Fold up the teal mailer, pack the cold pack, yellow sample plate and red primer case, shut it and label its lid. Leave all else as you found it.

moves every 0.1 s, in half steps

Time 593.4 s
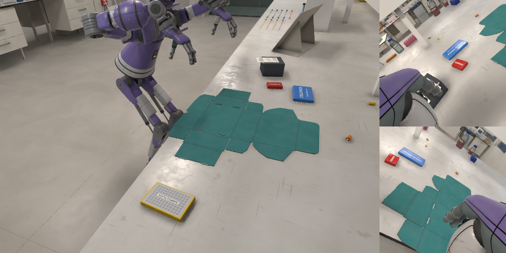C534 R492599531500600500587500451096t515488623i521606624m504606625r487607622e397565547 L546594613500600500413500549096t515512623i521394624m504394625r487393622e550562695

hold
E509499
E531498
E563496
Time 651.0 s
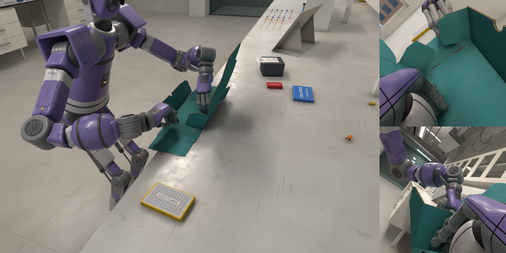C534 R478637463536579550545438565003t511533620i525553626m504550625r488551622e380620422 L514642500510599497520501598040t515481625i521426626m504426625r488425622e489622586

R509482479t501498502i499500500
R519454450501502502500t502500502i499501500
R525434428501504502500t502502501i499500500 Lt504495500i500501500
R527426423500504500500t502502501i499500500
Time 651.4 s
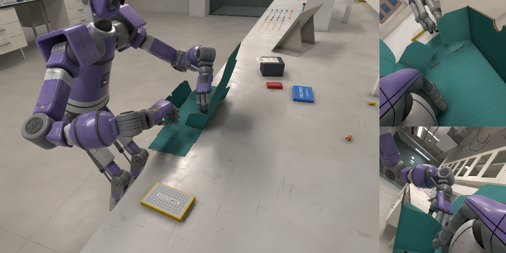C534 R481628453536579549546439564003t512532622i523550626m504550625r488551622e384617419 L514642500510599498520500598039t515480624i521427625m504426625r488425622e489622586

R526428425t502502501i499501500e537466479
R530428424500502500500
R546442430502502499500t501502501 Li500500501
R569456436505502496500t501503501 Lt504496500
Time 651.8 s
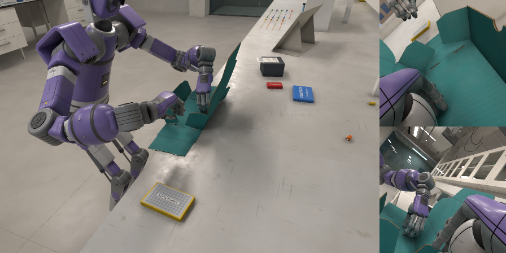C534 R488613438538578550547438563002t514534623i522551625m504550625r488551622e394611416 L514642500510599497520501598039t515480624i521427625m504426625r488425622e489622586

R589474448507500495500 Li500499501
R601484456507498495500t501504501i499500500
R597490464507498495500t501505500
R584494473505498496500t501505500 Li500498500
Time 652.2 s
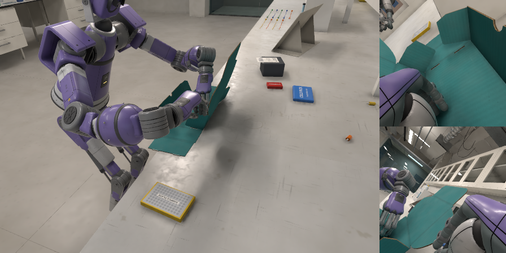C534 R507608428540574555543432560000t515538624i521551626m504550625r488551622e420606420 L514642500510599497520501598039t515480624i521427625m504426625r488425622e489622586

R576496481503498497500t500505500
R562498516501500497500t501512496i499492497m500497499 Li500497500
R544502558t504527487i498483492m501492496
R535504579t506536479i498477488m501489494e490536508 Lt504496500
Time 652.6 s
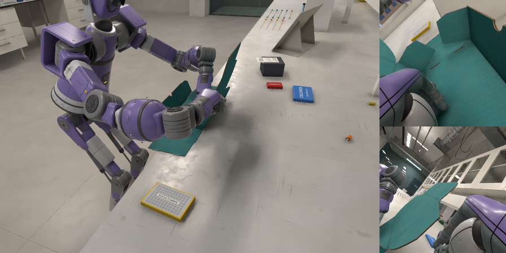C534 R520607432540572557541431559000t514543624i521550625m504549625r488551622e433601426 L514642500510599497520501598039t515480624i521426625m504426625r488425622e489622586

R530500583t504527486i498482492m501493496 Li500498501
R513498572t502516492i497489495m500496497 Lt504497500i500497501
R492498557t502506497i499493497m500498499
R473496536t501498499i501498499m499501500
